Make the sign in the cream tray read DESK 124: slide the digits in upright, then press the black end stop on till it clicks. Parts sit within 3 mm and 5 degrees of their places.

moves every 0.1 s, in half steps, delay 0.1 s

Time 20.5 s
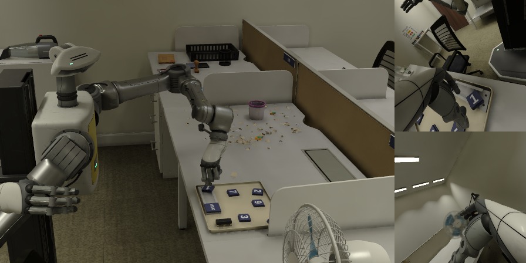C522 R428639505591518537541468414104t509490633i525612635m507613635r489613631e346715540 L517714660518598503542489590019t516474622i517425624m507453580r489457571e483647757

hold
hold
hold
L488506508501500502500
L478516514500500504500
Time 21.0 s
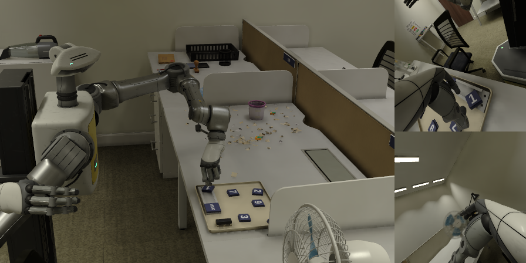C522 R428639505591518537541469414104t509490633i525612635m507613635r489613631e346715540 L516715661519598503539489592019t516474622i517425624m507453580r489457571e482647758

L477522512498500505500
L480524510
L488522506e499508503
L495516503e500500500
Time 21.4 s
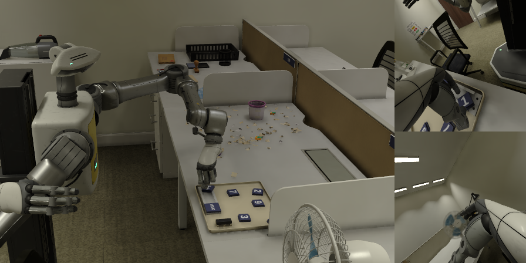C522 R428639505591518537541468414104t509490633i525612635m507613635r489613631e346715540 L512720663516599503539491592019t516474622i517425624m507453580r489457571e481650761

Le503504496
hold
hold
Lt500498500i500502500
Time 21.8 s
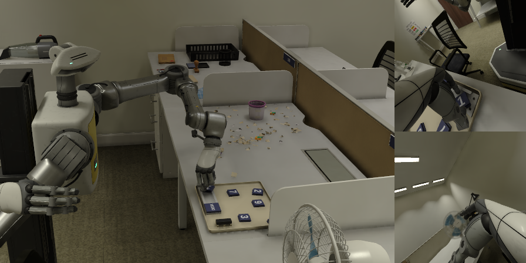C522 R428639505591518537541468414104t509490633i525612635m507613635r489613631e346715540 L512721663516599503539491592019t516474622i517425624m507453580r489457571e481650761

Lt501495500i501506500
hold
Lt501495500i501506500
Lt501495500i501506500
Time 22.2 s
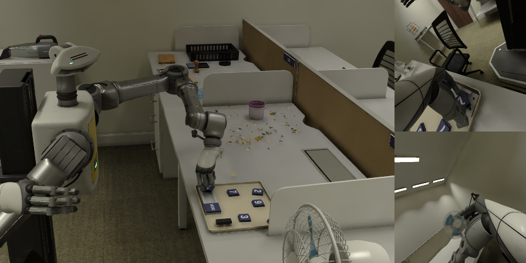C522 R428639505591518537541469414104t509490633i525612635m507613635r489613631e346715540 L512721663516599503539491592012t516470622i518430624m507453580r489457571e481650761

Li501506499
Lt501495500i501506499
Lt501496500i500505500
Lt501496500i500504500
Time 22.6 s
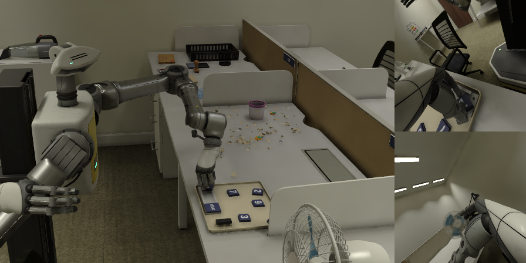C522 R428639505591518537541469414104t509490633i525612635m507613635r489613631e346715540 L512721663516599503539491592003t517464622i519437623m507453580r489457571e481650761

Lt501496500i500505500
Lt501496500i501505500
Lt501496500i500501500
L499500503t501496500i500500499
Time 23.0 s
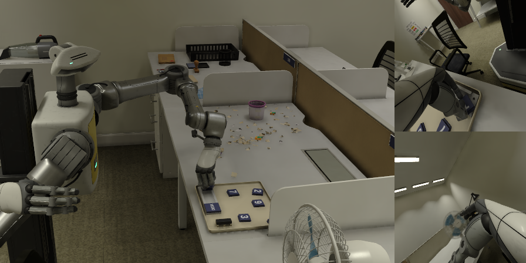C522 R428639505591518537541469414104t509490633i525612635m507613635r489613631e346715540 L512721663516599503539491592000t518459622i519440625m507453580r489457571e481650761

Lt501496500
Lt500499500i500503499
Lt500498499i501506498m500500497r500500498
Li501507498r500500497
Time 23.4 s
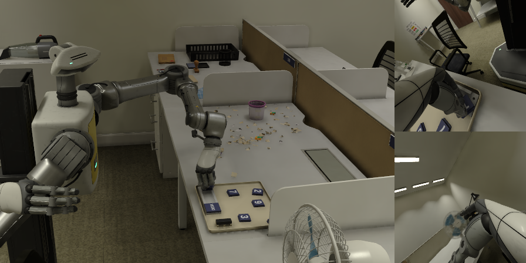C522 R428639505591518537541468414104t509490633i525612635m507613635r489613631e346715540 L512721663516599503539491592000t519455622i519440624m507453580r489457571e481650761

hold
Lt499503500i500499499r500500499
Lt498512501i499489500m500500502r500500502
Lt497517501i498483500r500500503
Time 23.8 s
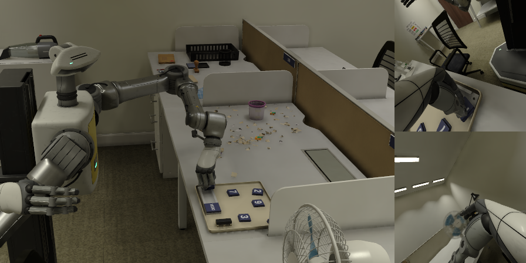C522 R428639505591518537541469414104t509490633i525612635m507613635r489613631e346715540 L512721663516599503539491592000t518457622i519441623m507453578r490457569e481650761

Lt498515500i498485500m500500502
Lt499510500i499492500
Lt499506500
Lt500502500
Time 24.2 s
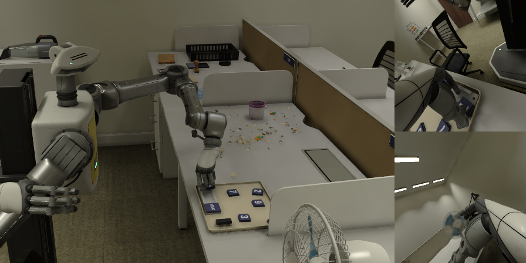C522 R428639505591518537541469414104t509490633i525612635m507613635r489613631e346715540 L512721663516599503539491592019t516474622i517424623m507453580r489457571e481650761

L498498501t500499500
L502492499t500499500
L507484496
L513476495
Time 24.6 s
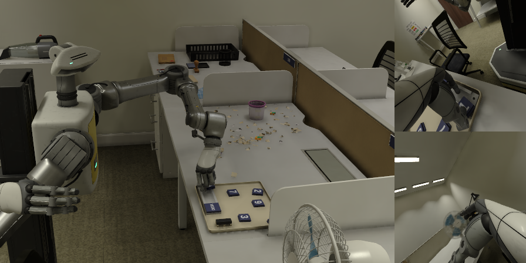C522 R428639505591518537541468414104t509490633i525612635m507613635r489613631e346715540 L513720663516599503539491592020t516475622i517424624m507453580r489457571e482650760

L517470494499500503500
L515472495
L512480496
hold
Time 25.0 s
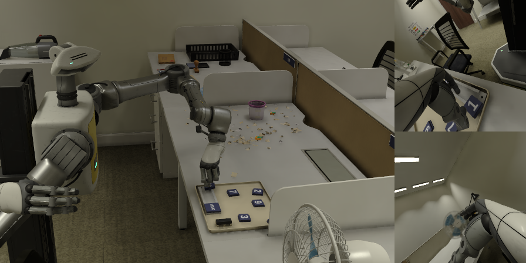C522 R428639505591518537541469414104t509490633i525612635m507613635r489613631e346715540 L516715661514599503539492592020t516475622i517424624m507453580r489457571e483648758

L500496500
hold
hold
L497498504499494498500
L498498505496490497500
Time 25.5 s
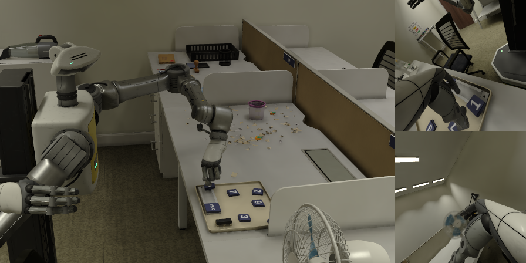C522 R428639505591518537541469414104t509490633i525612635m507613635r489613631e346715540 L517715661515599503539492592020t516475622i517424624m507453580r489457571e482648758

L501498511494482496500
L501498515491476496500e481492528
L502498517491472496500
L502498517490470494500
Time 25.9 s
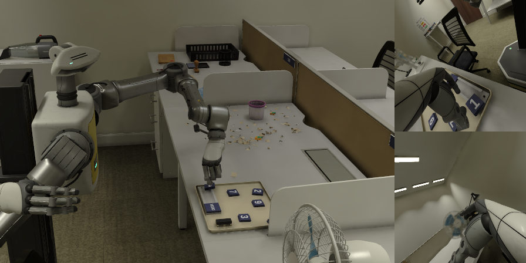C522 R428639505591518537541469414104t509490633i525612635m507613635r489613631e346715540 L517714663517599501525495597020t516475622i517424624m507453580r489457571e479646764

L501498515490470494500
L500498513490474494500
L499498512493480495500
L499498507495486496500
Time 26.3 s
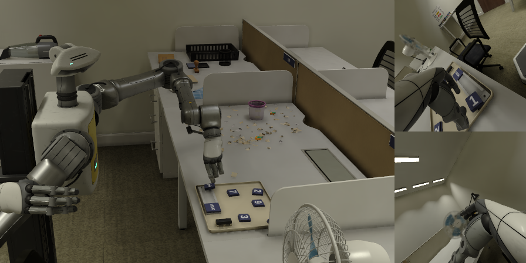C522 R428639505591518537541468414104t509490633i525612635m507613635r489613631e346715540 L518714666521598498504501600020t516475622i517424624m507453580r489457571e474647770

hold
hold
hold
L486508503497500499500
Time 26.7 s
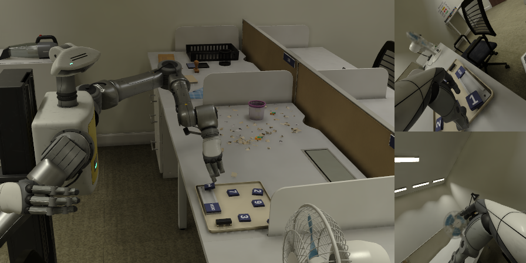C522 R428639505591518537541469414104t509490633i525612635m507613635r489613631e346715540 L518714666522598498499502600020t516475622i517424624m507453580r489457571e474648771

L475518504495500498500
L475524504493500499500
L479526504
L487522502
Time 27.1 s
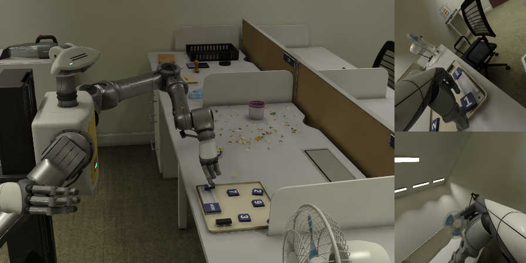C522 R428639506591518537541468414104t509490633i525612635m507613635r489613631e346715540 L514718667522597494499506600020t516475622i517424624m507453580r489457571e472653774

L494516501
L498508501
hold
hold
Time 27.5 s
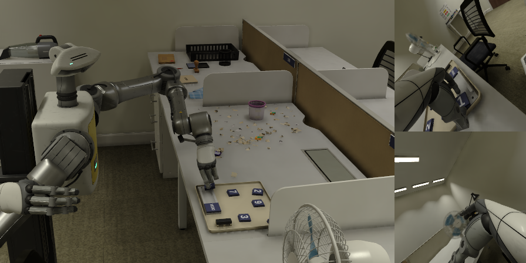C522 R428639505591518537541469414104t509490633i525612635m507613635r489613631e346715540 L513721667522597494499506600020t516475622i517424624m507453580r489457571e472655774

Lt500498500i500502500
Lt501495500i500505500
hold
Lt501495500i501505500
Lt501495500i501505500
